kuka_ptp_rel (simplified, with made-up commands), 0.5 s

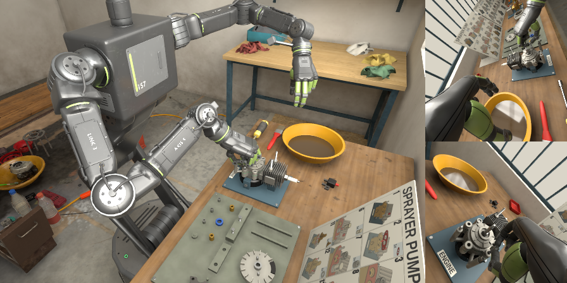R joints 48 28 -67 120 23 -81 52, 437 -9 915, 10 5 -99, 90 42 11, 0, tips 18 35 106, 19 56 108, 6 45 63, -10 43 56, -22 41 51. L joints 106 65 -108 95 119 -55 -40, 492 277 1029, 0 -1 -100, -49 87 -1, 77, tips 15 -1 124, 24 -92 125, 6 -93 125, -10 -41 66, -21 -39 60. Torso joints 449. Base. Camera 662 -599 1476, -40 69 -60, 87 49 -2

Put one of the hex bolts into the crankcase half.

R: PTP_REL {A1 -0.17, A2 0.03, A3 -0.08, A4 -0.24, A5 -0.19, A6 0.34, A7 -0.06}
L: GRIP(76.5)
